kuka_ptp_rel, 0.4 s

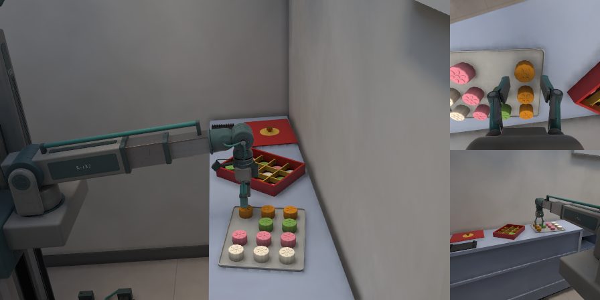R joints -1 95 110 110 0 -95 11, 727 7 69, 0 0 -100, 19 98 0, 58. Torso joints 600. Base. Camera 670 -1399 938, 0 90 -44, 100 -3 -6

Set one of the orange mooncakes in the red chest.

PTP_REL {A1 0.01, A2 -0.08, A3 -0.1, A4 -0.1, A5 0.00, A6 0.08, A7 -0.01}
